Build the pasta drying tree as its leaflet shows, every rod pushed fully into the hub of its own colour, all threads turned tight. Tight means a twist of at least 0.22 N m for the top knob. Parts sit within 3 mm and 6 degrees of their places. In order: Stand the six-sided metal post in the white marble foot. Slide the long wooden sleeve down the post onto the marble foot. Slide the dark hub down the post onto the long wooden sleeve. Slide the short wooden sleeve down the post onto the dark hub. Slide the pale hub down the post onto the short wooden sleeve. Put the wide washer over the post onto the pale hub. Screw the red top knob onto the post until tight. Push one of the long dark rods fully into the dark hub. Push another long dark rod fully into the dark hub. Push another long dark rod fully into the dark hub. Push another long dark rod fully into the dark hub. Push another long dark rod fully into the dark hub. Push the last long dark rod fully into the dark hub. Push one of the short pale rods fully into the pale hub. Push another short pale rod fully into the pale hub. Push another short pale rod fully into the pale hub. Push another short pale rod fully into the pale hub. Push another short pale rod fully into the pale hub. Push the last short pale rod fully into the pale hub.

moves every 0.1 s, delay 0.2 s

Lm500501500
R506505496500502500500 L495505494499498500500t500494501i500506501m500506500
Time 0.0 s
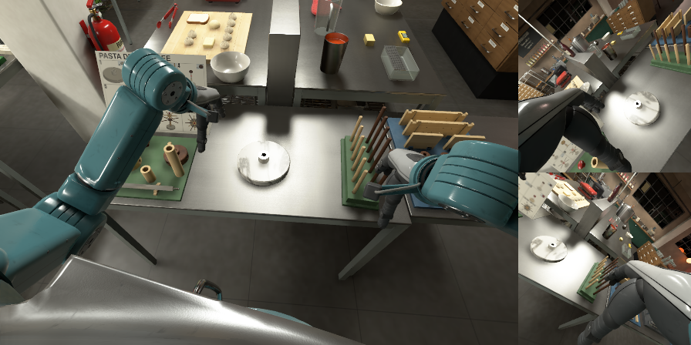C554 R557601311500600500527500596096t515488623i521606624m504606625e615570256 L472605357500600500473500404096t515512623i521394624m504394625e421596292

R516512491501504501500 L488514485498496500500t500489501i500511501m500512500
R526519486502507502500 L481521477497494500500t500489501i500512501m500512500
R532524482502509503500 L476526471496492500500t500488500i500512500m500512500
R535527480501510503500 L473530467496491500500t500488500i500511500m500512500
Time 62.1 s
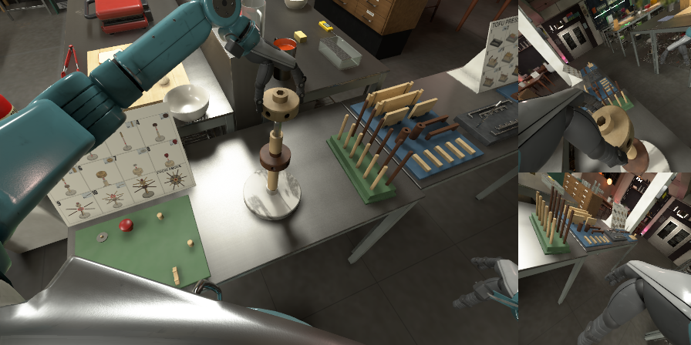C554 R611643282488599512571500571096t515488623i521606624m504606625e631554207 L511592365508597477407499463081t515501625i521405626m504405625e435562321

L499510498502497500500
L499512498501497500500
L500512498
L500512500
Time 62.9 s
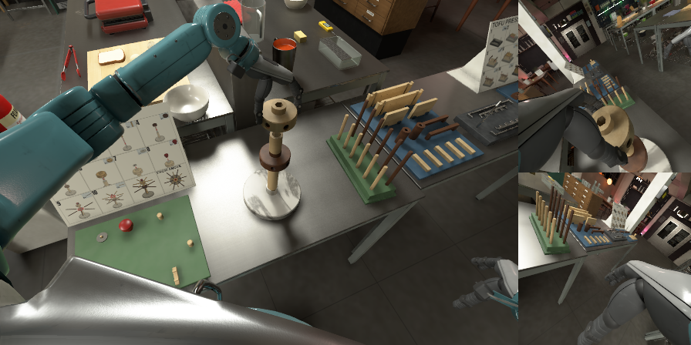C554 R611643282488599512571500571096t515488623i521606624m504606625e631554207 L510600365509597479409500459081t515501625i521405626m504405625e432567318

hold
hold
hold
L500506500
L500514500
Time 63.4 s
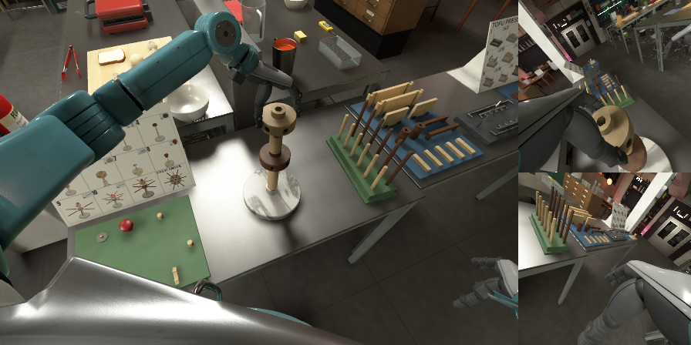C554 R611643282488599512571500571096t515488623i521606624m504606625e631554207 L510602365509597479409500459081t515501625i521405626m504405625e433568318

L500516500
L500514500
L500512500
L500509500
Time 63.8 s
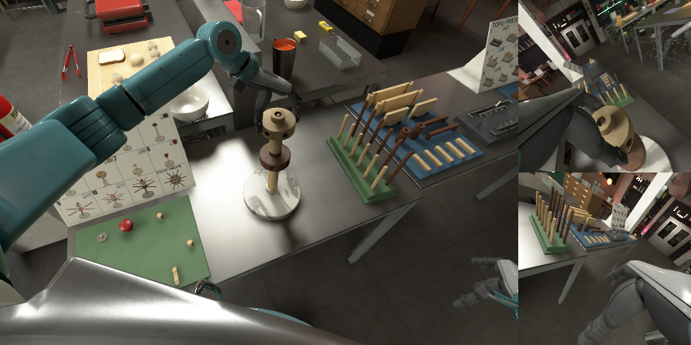C554 R611643282488599512571500571096t515488623i521606624m504606625e631554207 L510608365509597479409500459081t515501625i521405626m504405625e433570317

hold
hold
hold
L499500500t500489501i499506501m500504500
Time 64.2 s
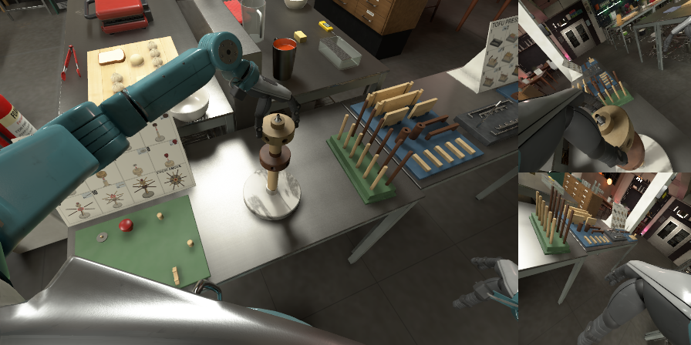C554 R611643282488599512571500571096t515488623i521606624m504606625e631554207 L510611365509597479409500459081t515501625i521405626m504405625e433571317

Lt500501500i500501500m500501500
L500500500i500499500m500499500
Lt500501500i500498500m500498500
Lt500501500i500498500m500497500
Lt500502500i500498500m500497500
Lt500508499i500495499m500491500
Li500494499
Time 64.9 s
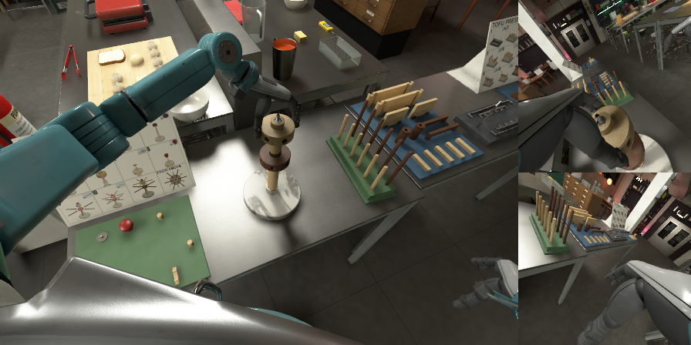C554 R611643282488599512571500571096t515488623i521606624m504606625e631554207 L510611365509597479409500459089t515505624i521401626m504401625e433571317

hold
hold
Lt500501500i500499500m501500500
hold
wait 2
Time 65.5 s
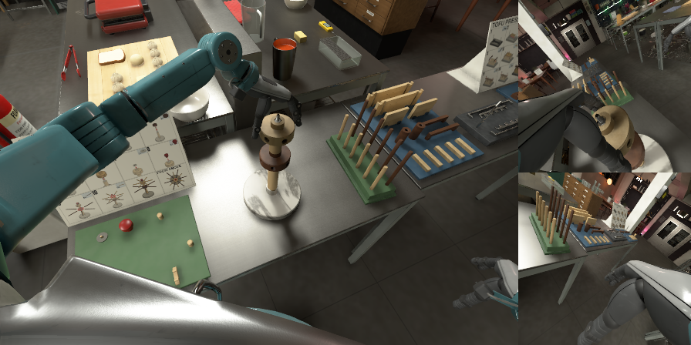C554 R611643282488599512571500571096t515488623i521606624m504606625e631554207 L510611365509597479409500459096t515512623i521395625m504394625e433571317

L500497501
L499492502
L499486503e498490504
L498481504
L498479505
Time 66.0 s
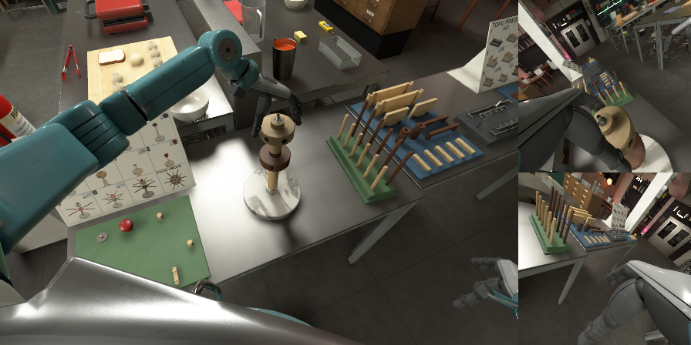C554 R611643282488599512571500571096t515488623i521606624m504606625e631554207 L510609365509597479409500459096t515512623i521395625m504394625e433569317

L498480504
L499485503
hold
L500498500
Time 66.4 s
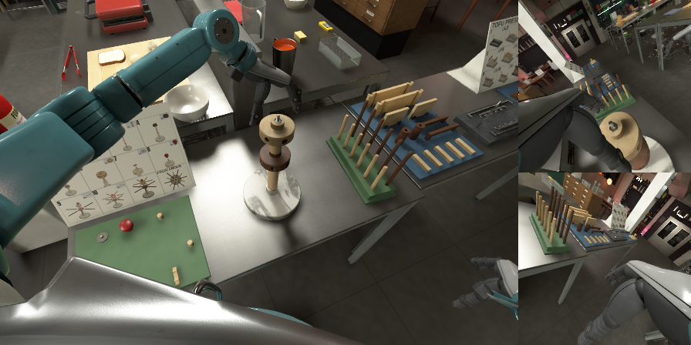C554 R611644282488599512571500571096t515488623i521606624m504606625e631555207 L509600367509597479409500459096t515512623i521395625m504394625e433566319

hold
L500500500
Lm500501500
Li498499499m499515500
Li496499499m500541488
Li495498499m501555465
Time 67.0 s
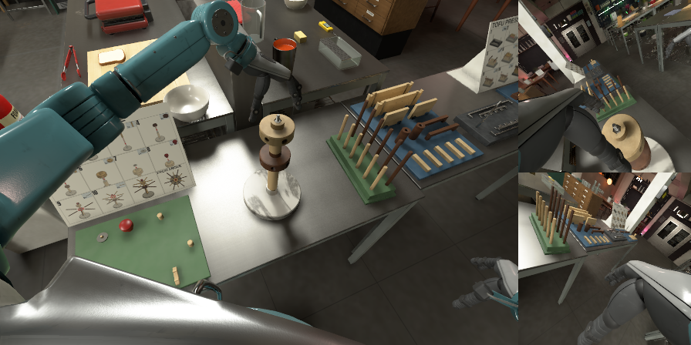C554 R611644282488599512571500571096t515488623i521606624m504606625e631555207 L509599367509597479409500459096t515512623i521395625m504395625e433565319

Li496497499m502543453
Lm502520464
Lm501505483
Lm500501494
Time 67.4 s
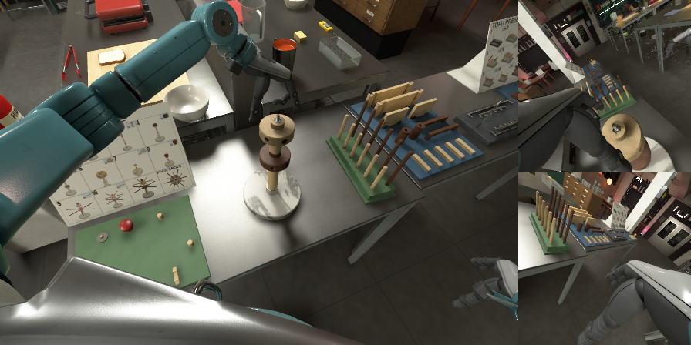C554 R611644282488599512571500571096t515488623i521606624m504606625e631555207 L509599367509597479409500459072t515512623i516395624m505455585e433565319

Lm500500498
L492502498501498500500t500495501i500510501
L479506495501493500500t500489502i500516501
L465510492501488500500t500488501i500515496
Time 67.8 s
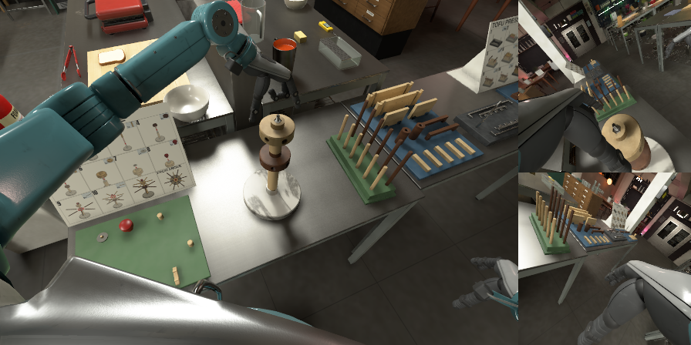C554 R611644282488599512571500571096t515488623i521606624m504606625e631555207 L509599367509597479409500459071t515512623i515395624m506457574e431566319

L456513490502485500500t500489499i500513488
L452516489502484500500t500490494i501512484
L452518489502484499500t500489487i501509488
L452520489502484499500t500489484i500503494
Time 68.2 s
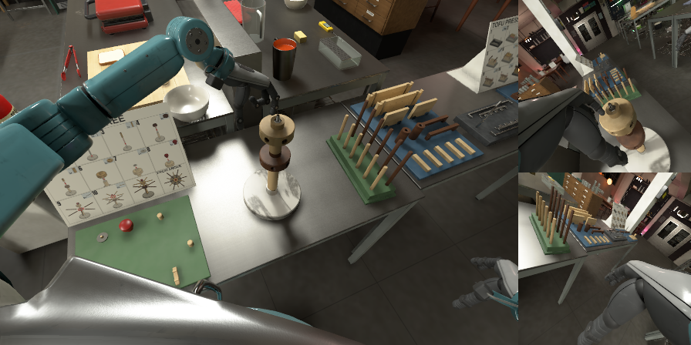C554 R611644282488598512571500571096t515488623i521606624m504606625e631555207 L494604364513598484418501443045t515497624i516418617m506457574e412571310

L453522490501484499500t501491488i500502498
L454525490500484499500t499496498i500504499m500500499
L455527490501485499500t500500498i500501500m500500499
L456527490501485499500t500500499i500501500m500499500
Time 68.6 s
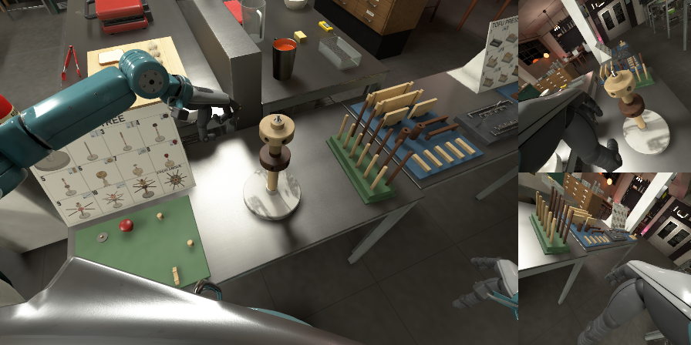C554 R611644282488598512571500571096t515488623i521606624m504606625e631555207 L473613359517598490434504425028t516484608i516424608m506456574e393571296

L457529489501485499500t501495498i501504499m500500499
L457530489501485499500t500499499i500499500m500500501e476485475
L457530489501486499500t500499499
L458530488500486499500
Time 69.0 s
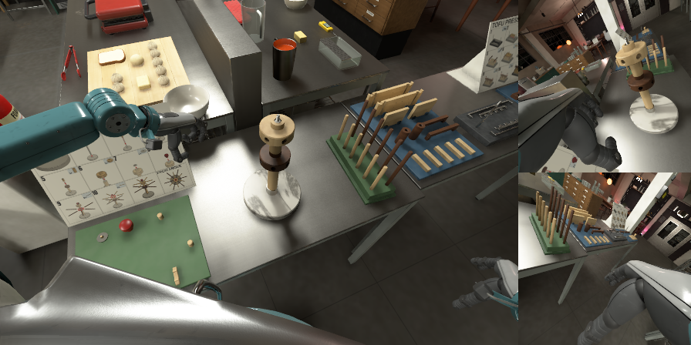C554 R611644282488598512571500571096t515488623i521606624m504606625e631555207 L454625355521598496453506412024t516481607i517428607m506456573e381566284

L459531487500486500500
L459531487501486501500
L459530487501486501500
L459529486500486501500
